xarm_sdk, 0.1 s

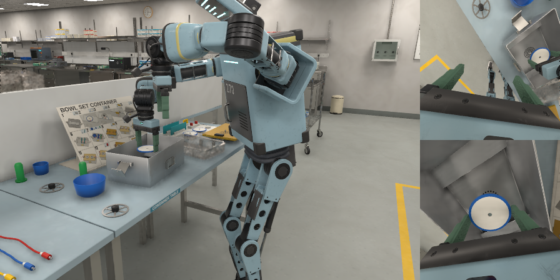R 470 -15 110, 0 -1 -100, 60 -80 0, 89. L 432 218 303, 0 0 -100, 0 -100 0, 110. Base. Camera 577 1258 510, -28 -92 -28, -96 29 1
right.set_servo_cartesian([470.4, -15.2, 110.1, 179.9, 0.3, 37.2])
right.set_gripper_position(689)
left.set_servo_cartesian([432.5, 218.2, 303.5, 180.0, 0.0, 0.1])
left.set_gripper_position(850)
base.move(0.0, 0.0, 0.0)

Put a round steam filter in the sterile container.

right.set_servo_cartesian([470.3, -15.2, 63.1, 179.8, 0.1, 37.2])
right.set_gripper_position(657)
left.set_servo_cartesian([432.4, 218.1, 303.9, 180.0, 0.0, 0.1])
base.move(0.0, 0.1, 0.0)
